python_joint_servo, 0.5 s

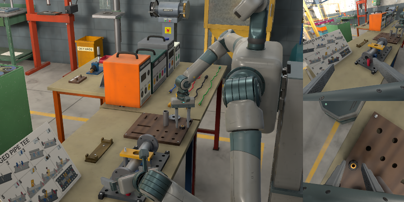R joints 83 73 -123 109 -107 53 -68, 438 -482 20, 0 0 -100, 93 36 0, 52. L joints -13 30 48 123 -84 88 -44, 428 423 261, 65 -65 -41, -71 -71 0, 128. Torso joints 845. Base. Camera -8 1430 986, 29 -88 -38, -95 -31 -1
right.servo_j([1.453, 1.267, -2.154, 1.904, -1.874, 0.933, -1.194])
right.gripper.move(0.052)
left.servo_j([-0.230, 0.527, 0.846, 2.153, -1.461, 1.538, -0.770])
left.gripper.move(0.128)
torso.move(0.845)
base.move(0.000, 0.000, 0.000)

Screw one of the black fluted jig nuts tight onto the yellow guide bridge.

right.servo_j([1.415, 1.267, -2.116, 1.901, -1.891, 0.940, -1.196])
right.gripper.move(0.012)
left.servo_j([-0.230, 0.526, 0.846, 2.153, -1.461, 1.538, -0.771])
